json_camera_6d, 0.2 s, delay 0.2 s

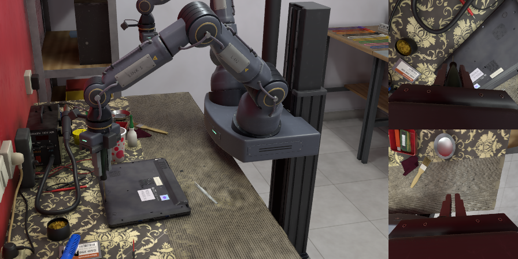R -190 -280 1886, -1 91 40, -24 -39 89, 8. L -253 108 1278, -2 91 40, 56 -33 76, 26. Base. Camera 747, 1 -91 -41
{"right": {"position": [-0.190, -0.280, 1.886], "rotation": [-0.971, 0.090, -0.220, -0.237, -0.395, 0.888], "gripper": 0.008}, "left": {"position": [-0.253, 0.108, 1.278], "rotation": [-0.832, -0.236, 0.503, 0.555, -0.327, 0.765], "gripper": 0.026}, "base": [0.000, 0.000, 0.000]}

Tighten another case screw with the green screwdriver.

{"right": {"position": [-0.190, -0.280, 1.886], "rotation": [-0.971, 0.090, -0.220, -0.237, -0.394, 0.888], "gripper": 0.009}, "left": {"position": [-0.249, 0.110, 1.280], "rotation": [-0.070, -0.408, 0.911, 0.998, -0.024, 0.065], "gripper": 0.000}, "base": [0.000, 0.000, 0.000]}
